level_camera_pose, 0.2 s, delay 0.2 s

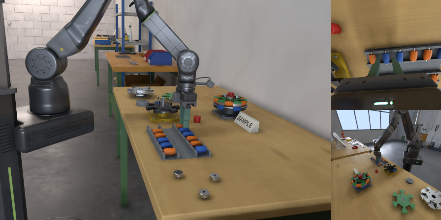R 80 341 1049, 0 100 0, 23 0 -97, 34. Base. Camera 388, 1 27 96, 100 -3 0
R520585512500600500523500403034 B500500500

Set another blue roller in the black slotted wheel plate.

R520589512500600500523500403034
